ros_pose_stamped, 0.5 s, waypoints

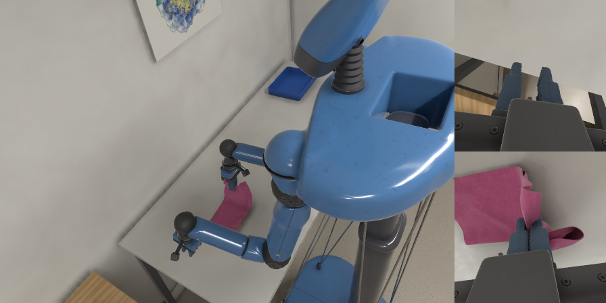R 514 -30 905, 0 11 -99, 5 -99 -11, 6. L 480 335 936, 23 0 -97, -97 0 -23, 23. Base. Camera -194 735 2086, 50 -54 -68, -82 -55 -16
right_pose: {position: {x: 0.5142, y: -0.0305, z: 0.9045}, orientation: {x: -0.998, y: -0.025, z: 0.001, w: 0.055}}
right_gripper: {position: 0.0065}
left_pose: {position: {x: 0.4803, y: 0.3347, z: 0.9358}, orientation: {x: -0.701, y: 0.703, z: -0.083, w: 0.083}}
left_gripper: {position: 0.0229}
base: {forward: 0.0000, left: 0.0000, turn_left: 0.000}

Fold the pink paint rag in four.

right_pose: {position: {x: 0.5105, y: 0.0123, z: 0.9071}, orientation: {x: -1.000, y: -0.024, z: 0.000, w: 0.004}}
right_gripper: {position: 0.0054}
left_pose: {position: {x: 0.4805, y: 0.3348, z: 0.9356}, orientation: {x: -0.701, y: 0.703, z: -0.084, w: 0.083}}
base: {forward: 0.0000, left: 0.0001, turn_left: 0.000}
